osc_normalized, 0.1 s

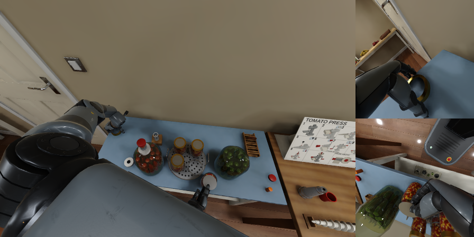R 272 -56 136, 99 -14 -9, -10 -2 -100, 0, tips 16 41 123, 24 54 125, 6 54 124, -14 42 57. L 380 657 19, 1 0 -100, 21 -98 0, 90, tips 17 7 123, 28 -100 125, 6 -100 125, -13 -40 66. Base. Head 25 53. Camera 117 31 834, 55 25 -80, 42 -91 0

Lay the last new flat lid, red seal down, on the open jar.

[-0.001, -0.003, -0.022, 0.000, 0.000, 0.000, 1.00, 0.000, 0.000, 0.000, 0.000, 0.000, 0.000, 0.000, 0.000, 0.000, 0.000, 0.000, 0.000, 0.000, 0.000, 0.000, 0.000, 0.000, 0.000, -0.88, 0.000, 0.000, 0.000, 0.000, 0.000, 0.000, 0.000, 0.000, 0.000, 0.000, 0.000, 0.000, 0.000, 0.000, 0.000, 0.000, 0.000]
